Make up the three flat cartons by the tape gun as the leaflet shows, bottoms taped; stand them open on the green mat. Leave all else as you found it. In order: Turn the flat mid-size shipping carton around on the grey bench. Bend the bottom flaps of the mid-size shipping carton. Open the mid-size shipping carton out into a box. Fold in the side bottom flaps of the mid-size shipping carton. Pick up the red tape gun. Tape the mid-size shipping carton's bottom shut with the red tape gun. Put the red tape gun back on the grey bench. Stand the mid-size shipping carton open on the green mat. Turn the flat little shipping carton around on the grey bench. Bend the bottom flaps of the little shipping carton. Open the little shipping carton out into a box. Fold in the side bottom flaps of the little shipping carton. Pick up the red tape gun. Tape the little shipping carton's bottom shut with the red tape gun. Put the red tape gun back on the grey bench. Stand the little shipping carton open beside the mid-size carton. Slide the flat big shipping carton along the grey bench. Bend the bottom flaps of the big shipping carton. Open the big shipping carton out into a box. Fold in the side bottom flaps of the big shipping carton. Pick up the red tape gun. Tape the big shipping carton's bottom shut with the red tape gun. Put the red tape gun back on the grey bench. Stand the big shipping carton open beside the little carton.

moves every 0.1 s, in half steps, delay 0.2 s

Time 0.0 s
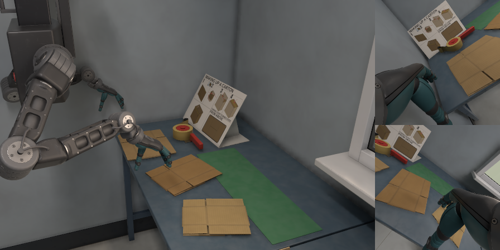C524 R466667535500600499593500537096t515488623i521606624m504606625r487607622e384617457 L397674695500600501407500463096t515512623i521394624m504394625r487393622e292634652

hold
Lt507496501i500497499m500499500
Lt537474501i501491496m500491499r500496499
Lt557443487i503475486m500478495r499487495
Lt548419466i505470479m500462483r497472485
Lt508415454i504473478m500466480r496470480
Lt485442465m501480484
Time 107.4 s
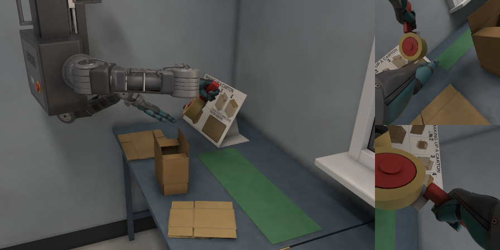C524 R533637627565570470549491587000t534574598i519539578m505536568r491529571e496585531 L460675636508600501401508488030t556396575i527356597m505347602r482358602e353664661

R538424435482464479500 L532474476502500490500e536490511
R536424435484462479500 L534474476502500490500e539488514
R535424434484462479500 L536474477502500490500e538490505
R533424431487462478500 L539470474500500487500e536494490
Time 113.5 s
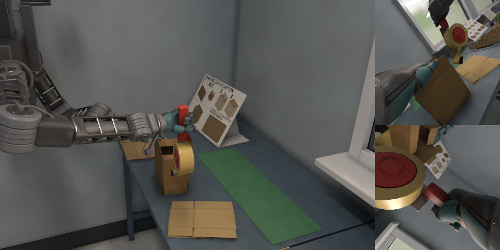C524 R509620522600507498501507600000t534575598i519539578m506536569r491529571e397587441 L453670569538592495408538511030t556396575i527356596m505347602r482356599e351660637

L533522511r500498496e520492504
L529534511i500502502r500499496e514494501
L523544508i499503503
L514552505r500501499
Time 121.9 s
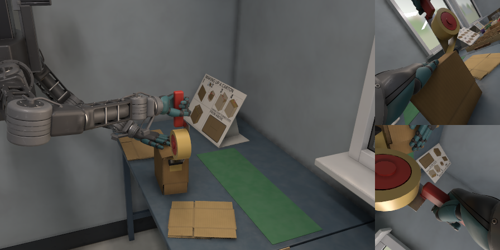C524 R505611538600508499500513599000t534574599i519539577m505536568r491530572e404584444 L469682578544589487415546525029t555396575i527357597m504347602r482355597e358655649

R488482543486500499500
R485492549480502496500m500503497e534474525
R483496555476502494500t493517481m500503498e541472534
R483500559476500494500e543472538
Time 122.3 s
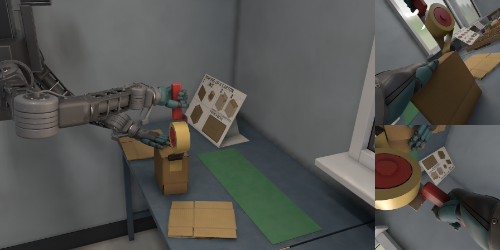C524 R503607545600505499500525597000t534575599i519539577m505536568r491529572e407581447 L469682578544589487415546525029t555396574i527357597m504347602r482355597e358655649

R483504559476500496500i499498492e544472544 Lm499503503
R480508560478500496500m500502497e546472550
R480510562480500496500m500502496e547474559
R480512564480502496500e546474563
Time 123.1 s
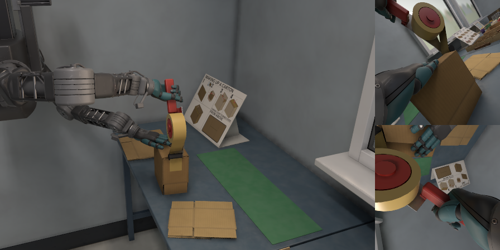C524 R496609570600493499505559581000t533574599i519539577m505537568r491530572e426569468 L469682578544589487415546525029t555396574i527357597m504347602r482355597e358655649

R478518568494502499500m500502495e531490573 L492512501
R483518551496502500500 L482502500503498508500t499501501
R489514531 L470490497
R492512519502500502500 L448484493501496506500t501500500i501503504
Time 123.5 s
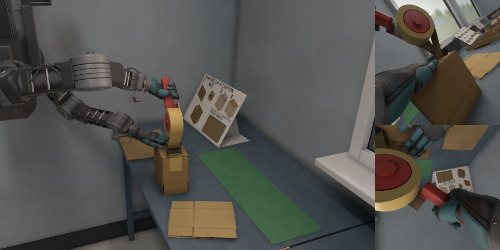C524 R492611585600490500507568573000t533574599i519539577m505537568r491530572e433565484 L469682578543589487414545525029t554396575i527357597m504347602r482355597e358655649

R495510516 L429480489t502500499i500502503r500499500e461514510
R495510516504500500500 L411484486i499499499m501498498r500499499e449518513
R492512521502502500500 L407488485i498497496r500499499e443518513
R489516533498502500500 L423494485e453516506
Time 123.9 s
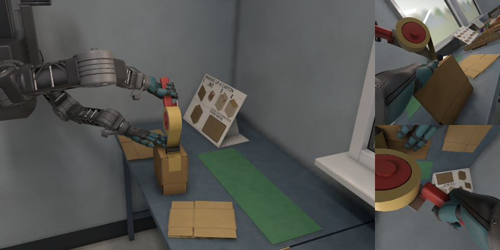C524 R491612589599490500507570571000t533574599i519539577m505537568r491530572e435564490 L457678576541590489413543523026t555396575i528360601m503349605r482355598e353657650

R486518545496500498500 L449496483m500499499e470510497
R485522557494500497500 L477498484i500499499e489506491
R482524565492500497500 L494498481500500500500e501502486
R482528569490500497500 L504500482e509502485
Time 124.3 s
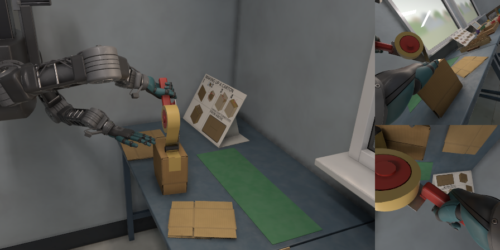C524 R489614597599488501509575566000t533574599i519539577m505537568r491530572e437563498 L443677573541591489412542523029t555397575i527357597m504347602r482355598e343660651

R481528571490500497500 L508500483
R481528571490500497500 L511500485
R480528568490500497500 L517500488
R480530566490500497500e499542572 L529500491
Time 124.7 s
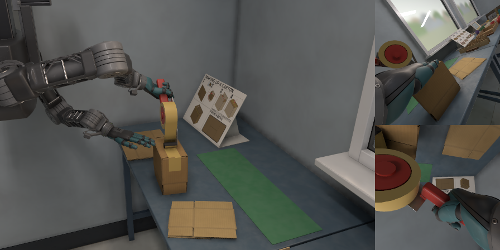C524 R485618611599485503511582556000t533574599i519539577m505537568r491530572e439564516 L444677569541591489412542523030t555397575i527357597m504347602r482355598e344661648

R482530567490500497500e498552568 L544502498
R484530565492500497500e489538571 L564504506
R484528561492500497500e484526569 L575508511
R485524549494500497500 L563512510
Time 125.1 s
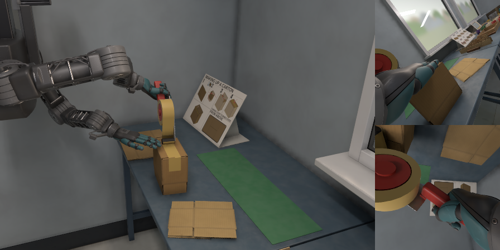C524 R481624625598482505514588546000t533574599i519539577m505537568r491530572e438570532 L452677567541591489412542523030t555397575i527357597m504347602r482355598e349660645

R489520533498500500500 L543520508
R492514521502500500500 L520530504
R497510516504500500500 L506532501
R496508518504500500500 L498528500
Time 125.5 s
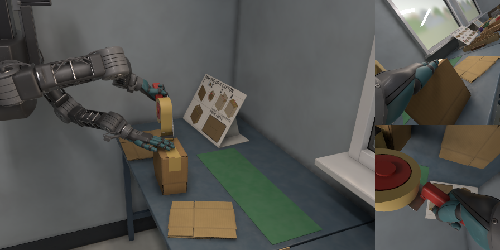C524 R478628634598480506516591538000t533574599i519539577m505537568r491530572e435574544 L464680569541591489412542523030t555397575i527357597m504347602r482355598e357657643

R492510523e497524514 L496526500
R489510527506500503500e499540512 L494522501m501503504r500503503
R491512527504500502500e499548508 Lm501504505
R492514521504500500500e497540512 Lm501505506r501505505
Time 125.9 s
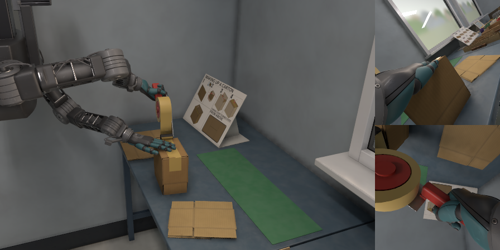C524 R477629638598479506517592537000t533574599i519539577m505537568r491530572e433577548 L464683569544589488414545523033t555397575i526353593m504343598r482352594e355658642

R495516512504500500500e499530506 Li501504505r501504505
R498512496506500501500 Li501505506m501506507
R504508478 Li500505506m501507508r500506507
R509508463 Li499506507r499505506
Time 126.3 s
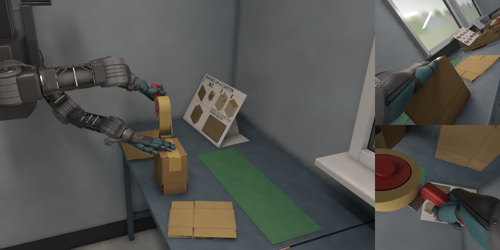C524 R476631643598480507517592534000t533574599i519539577m505537568r491530572e433584551 L464683569544589488414546523033t555397575i527353593m505344598r483352594e355658642

R511498467m500503497r500499498 L496518502m499508509r499506506
R508496479t492516482m499503498r500500498 Li499506507m499508509r499506507
Rm498503499r500501498 Li499506508m499509509
Rm498504499 Li498507508m499509509
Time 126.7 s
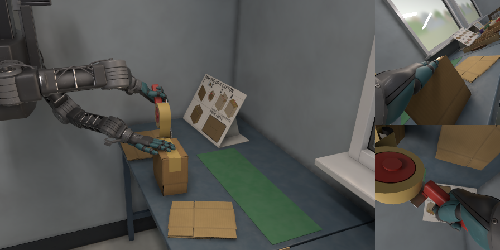C524 R477631638598480505516590539000t533575598i520540577m506535568r491528570e435584546 L464683569544589488414546523032t555397575i528354594m505345599r483353595e355658642

Rm498504499r500501497 Lm499509509r499506507
R505500494 Li498505506
R502502498488496497500 Li498507507m499509509r498506507
R502506502486496497500 Lm499509510
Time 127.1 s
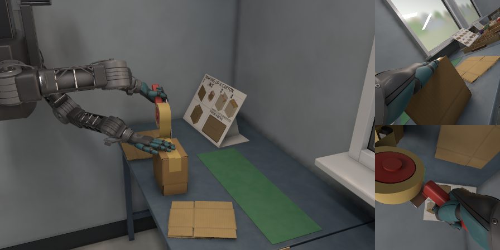C524 R477631637598480505516590541000t533575599i520540577m505535569r491529569e435584545 L465683569545589488415546524031t555397575i528356596m505346601r483354597e355658642

R502514500 Lm499509510
R502522498 Li498507507r499506506
R503524492 Li498507507
R505516486494496497500 Lr499505505
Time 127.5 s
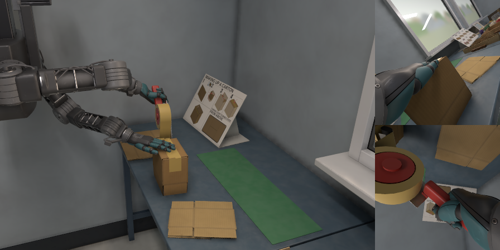C524 R477634638598480506517590539000t533575599i520540577m505535569r491530569e435585546 L465682569545588488415547524030t555397575i527356596m505347602r482355598e355658642

R508498475504498500500 Li498507507r499505505
R512480461514498505500 Li498507508
R517466451520498506500
R517460447522498506500
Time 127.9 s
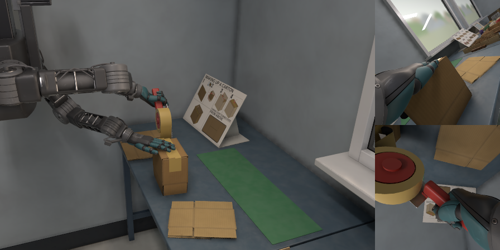C524 R478635635598480504516588545000t533575599i520540577m505535569r491530569e435587544 L465682569545588488415547524030t555397575i527357597m504347602r482355598e355658642

R517460443523498508500e519478419 Lm499508508
R517462441525498508500e516480417 Li498507507
R518464439526498506500e512488415
R515470445522498506500e507492424 Le506498501
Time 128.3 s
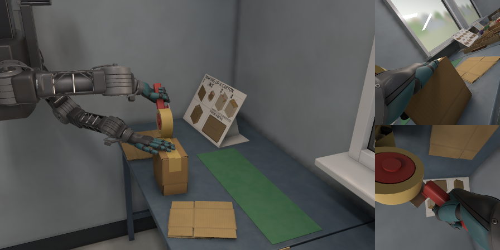C524 R481628625599486501510576564000t533575599i520540577m505535569r491530569e440585529 L465682569545588488415547524030t555397575i527356597m504347602r482355598e355658642

R509484463510498503500e502494456
Re502496482
Li499507507e506498501
Re500494500
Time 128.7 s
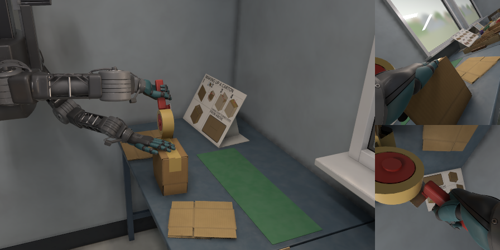C524 R483623616600491499507565576000t533575599i520540577m505535569r491530569e442584515 L465682569545588488415547524030t555397575i526357597m504347602r482355598e355657642

hold
R503498494
R500498500 L493520505
R496498520488498497500 L493508505
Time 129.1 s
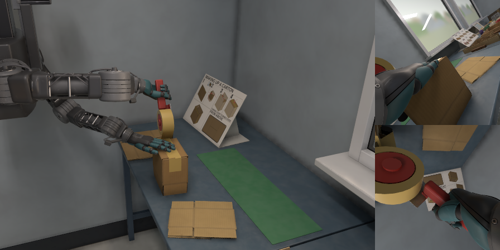C524 R483623616600490499507565576000t533575599i520540577m505535569r491530569e442584515 L465682569545588488415547524030t555397575i527357597m504347602r482355597e355657642

R490496541486498497500 L495494506r499504505
R487494553486498497500 L497482508
R485494555488498497500e492488562 L495474506m500505505e510496503
R487492551488500499500 L488470499r501498498e507502507
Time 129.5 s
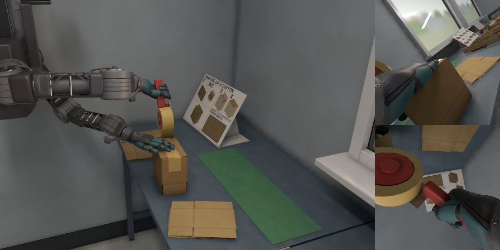C524 R482623622599489500508568573000t533575599i520540577m504536569r491530569e441584519 L464680569543589488414545523026t555397575i526360600m504350606r482358601e356656643

R487488549488500499500 L476470496i501496496m500496496r501496496e497504508
R488482545 L457476492i501494494m501494493r501497496e481510508
R488478541494498499500 L437484488i501494494m501494494r500498497e465514507
R491476533492500499500 L419494485r500500499e451520508
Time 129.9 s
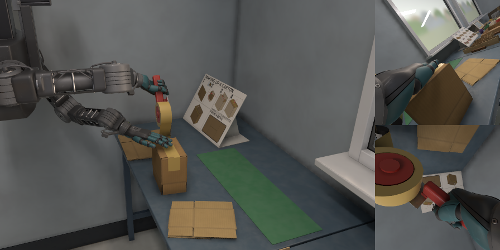C524 R479621633599487501509572568000t533575599i520540577m504536569r491530569e440583531 L460674569541590489413543523025t555396575i526361601m504351607r482356599e357657644

R491474527 L413500486r500501500e443520505
R492482517500506504500 L419514487502496498500r500501500e442520501
R495494506505512507500 L433530488507494495500r500496495
R494506497515522511500 L447546489511490491500
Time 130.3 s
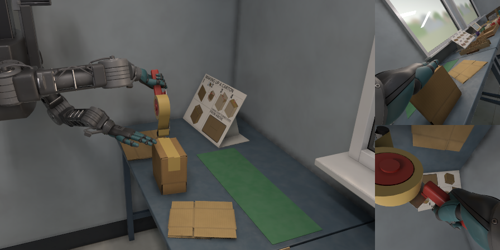C524 R477617639599487500510574567000t533575599i520540577m504536569r491530569e437581539 L443673566541590489412543523030t555396575i527356597m505347602r483360603e347660646

R497514488525532516500 L458558496515486489500
R496520480528538521500 L468564503517482492500
R498524474528538521500 L473562510518482496500m500500499
R500524474528538519500 L478556518520480500500
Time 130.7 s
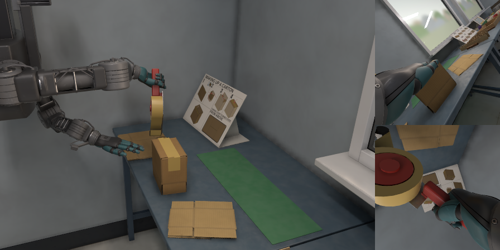C524 R476619637598497481516565574000t533575599i520540577m504536569r491530569e436584543 L432684565548588501414547519030t555396575i527356597m505347602r483358601e335664643

R500524474528538519500 L480550526520480504500r500501500e486504483
R500524474528536521500 L483542537521480508500r499497496e493502487
R501526472528536521500 L483532549523478514500
R503526470530536521500 L487522557524476520500
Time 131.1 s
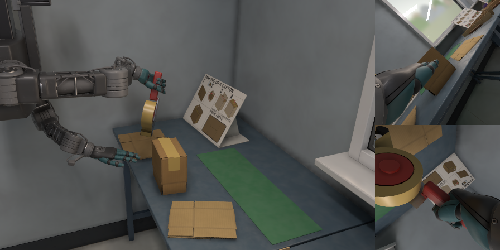C524 R475625630588518456530551581000t533575599i520540577m504536569r491530569e435590545 L427695570546587520411544513030t555396575i527356597m505347602r483360603e329665638

R501526470530538521500 L488512563524476526500
R503524470530538521500e501520488 L489504571521476530500r500497496
R503522470530536521500 L491496577519478532500
R503524470530536521500 L491490577517480532500
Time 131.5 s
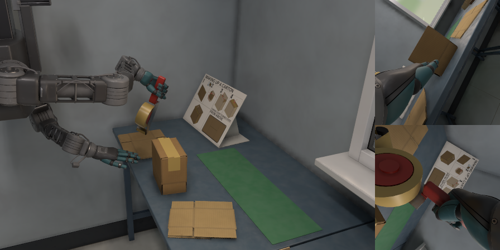C524 R475632623569541441546539580000t533575599i520540577m504536569r491530569e435596544 L424699584526587541404527503030t555396575i527356597m505347602r482358601e328666635

R503524468530538521500 L493486578515480532500
R503526468532538523500 L493482576511482531500e520496506
R505524468532536523500 L493478572505486529500
R505524468532536521500 L494476564498490526500
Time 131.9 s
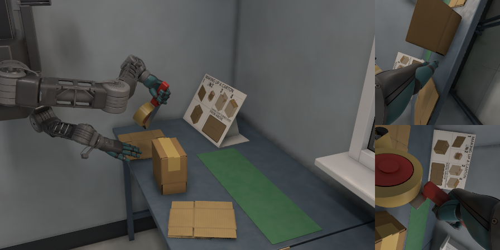C524 R474638616545563436562529573000t533575599i520540577m504536569r491530569e435601540 L421697601499585553401505490030t555396575i527356597m505347601r483358601e330666634

R503526466532538521500 L491478553492494521500
R501526464532538521500 L490478541484500517500
R503526464532536521500 L489480531479504512500
R503526466532536521500 L488484523471508505500
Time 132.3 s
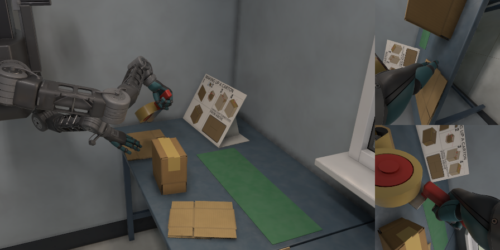C524 R474645609518581444577524559000t533575599i520540577m504536569r491530569e436608533 L418692613481585550402487485030t555396575i527356597m505347601r483358601e332665637

R503526466532536521500 L489486513466512501500e469500529
R501526466532536521500 L488490503460516498500e464498539
R503526464532536521500 L488490495456518494500e456496536
R503526464532534521500 L487492489455520492500e449494529
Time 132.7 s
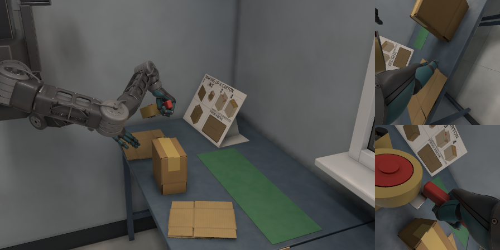C524 R474651602492592462587525542000t533575599i520540577m504536569r491530569e435616525 L415689616480593531402481496030t555396575i527356597m505347601r483358601e326665642

R501524468529530517500 L487496487457518492500
R500514482517518510500 L493498491474510496500
hold
L502498500498500500500
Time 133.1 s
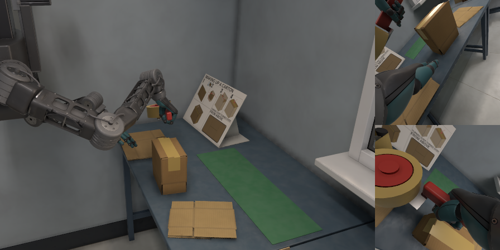C524 R473657596474595484592529526000t533575599i520540577m504536569r491530569e432623515 L413688613488599503402487514030t555396575i527356597m505347601r483358601e317664649

R502496500504500500500
hold
B501500501
B509500508
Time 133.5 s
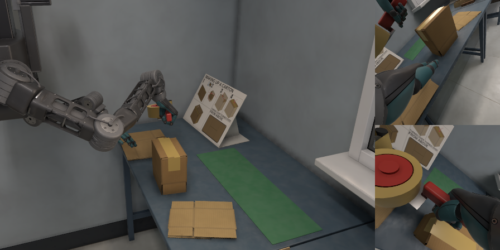C524 R473657596473595485592530525000t533575599i520540577m504536569r491530569e431624514 L413688613488599501402488515030t555396575i527356597m505347601r483358601e316664649

L502500500 B523501519
B538502531
B550501540
B557500547
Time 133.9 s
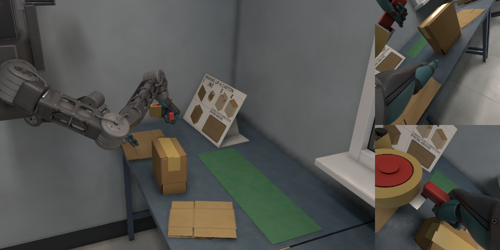C524 R477658602474595484591530529000t533575599i520540577m504536569r491530569e437624517 L416688617488599501401488511030t555396575i527356597m505347601r483358601e317664650

B559498549
B557496547
B549495541
B538495532
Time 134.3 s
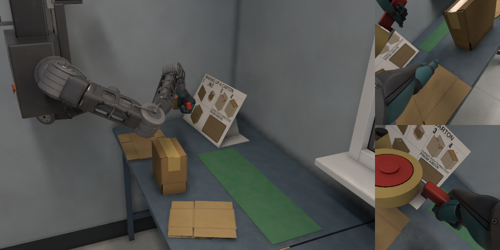C524 R495657631476595481586530541000t533575599i520540577m504536569r491530569e464624540 L432688638488599499401488497030t555396575i527356597m505347601r483358601e328664655

B524496520
R496500499504500499500 B509498508
R497500497
hold
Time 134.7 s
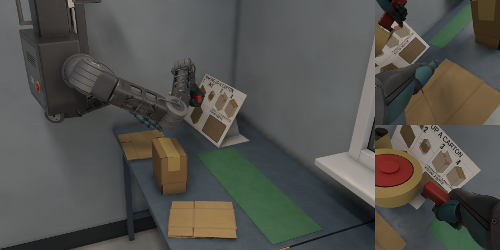C524 R504657648478595479583530548000t533575599i520540577m504536569r491530569e483624557 L441688649488599498401488489030t555396575i527356597m505347601r483358601e337664659

hold
hold
hold
hold
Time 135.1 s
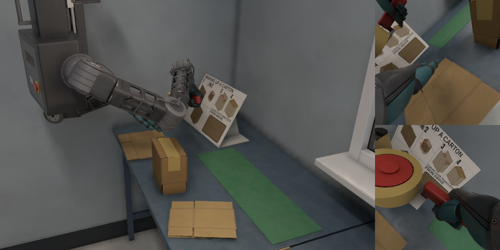C524 R503657647479596479583529548000t533575599i520540577m504536569r491530569e483624557 L440688648488599498401488489030t555396575i527356597m505347601r483358601e337664659

R499498502503500503500
hold
hold
R502504501
